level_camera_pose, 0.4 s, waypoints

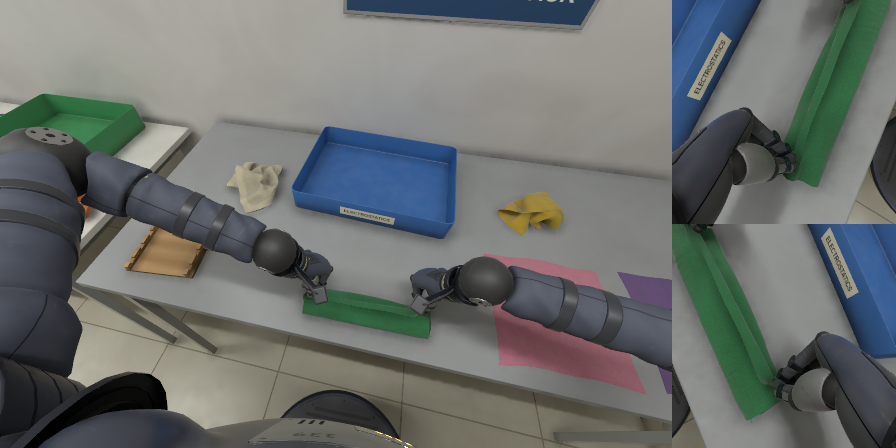R 193 593 223, 9 96 -26, -35 27 90, 0, tips 14 42 125, 20 52 126, 3 51 127, -13 47 122, -27 49 109. L -56 597 263, -19 96 -19, -70 -27 -66, 0, tips 14 -44 125, 21 -54 127, 4 -50 127, -13 -47 122, -28 -49 110. Base. Head 10 52. Camera 642, 0 79 61, 100 0 0
R548648306509596474465527590000t500500500i500500500m500500500r500500500l500500500 L486649316481596481430473434000t500500500i500500500m500500500r500500500l500500500 B500500500 E500500

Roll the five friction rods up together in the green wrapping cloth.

R549649307514589456474546585000t503520492i499486495m502493497 L486650318469589466440454434000t503479492i499515494m501509495
